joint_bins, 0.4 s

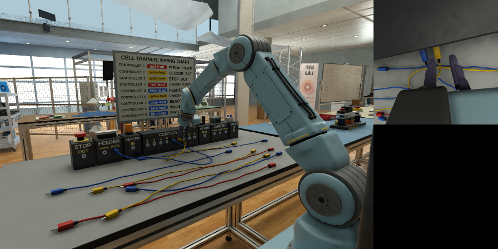R joints 1 33 -1 87 -8 38 -11, 699 -15 89, 45 -1 -89, -3 -100 0, 25. Torso joints 457. Base. Camera -112 507 293, 81 -56 -17, -57 -82 -1

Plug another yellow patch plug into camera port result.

122 120 100 133 123 134 163 87 128 128 128 128
